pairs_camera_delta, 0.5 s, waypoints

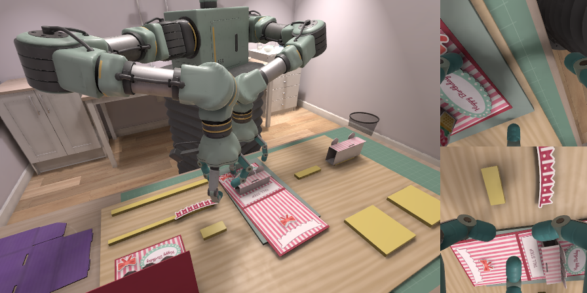R 5 100 512, 7 87 49, 26 -49 83, 42, tips 0 -29 132, 25 15 133, -25 15 133. L 79 40 733, 8 82 56, -46 -47 76, 120, tips 0 68 147, 59 -34 147, -59 -34 147. Base. Camera 459, -6 -85 -53

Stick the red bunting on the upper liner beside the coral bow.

R: position x=-71 y=+36 z=+46 rotation rx=+3.5 ry=+17.0 rz=+10.9 grip=-1 thumb thumb_x=+0 thumb_y=+0 thumb_z=+0 index index_x=+0 index_y=+0 index_z=+0 middle middle_x=+0 middle_y=+0 middle_z=+0 | L: position x=+1 y=+3 z=+3 rotation rx=+1.1 ry=-0.3 rz=-1.1 grip=+2 thumb thumb_x=+0 thumb_y=+0 thumb_z=+0 index index_x=+4 index_y=-2 index_z=+0 middle middle_x=+0 middle_y=+0 middle_z=+0 | base forward=+0 left=+0 turn_left=+0.0
